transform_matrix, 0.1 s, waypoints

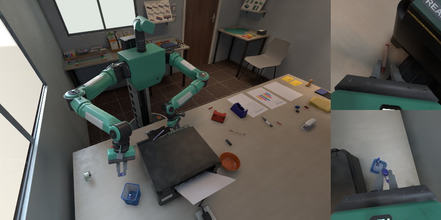R 734 -543 258, 28 -32 -91, -28 -93 24, 15. L 588 -66 62, 39 16 -91, 39 -92 0, 27. Base. Camera 1121 -571 927, -60 44 -67, 61 80 -2
right matrix: 0.918 -0.283 0.277 0.734 -0.189 -0.927 -0.323 -0.543 0.348 0.245 -0.905 0.258; gripper: 0.015
left matrix: 0.836 0.390 0.386 0.588 0.355 -0.921 0.162 -0.066 0.418 0.002 -0.908 0.062; gripper: 0.027
base: 0.000 0.000 0.000

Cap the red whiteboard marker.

right matrix: 0.908 -0.287 0.304 0.737 -0.189 -0.931 -0.313 -0.542 0.373 0.227 -0.900 0.259; gripper: 0.000
left matrix: 0.836 0.390 0.386 0.590 0.355 -0.921 0.162 -0.065 0.418 0.002 -0.908 0.057
base: 0.000 0.000 -0.001
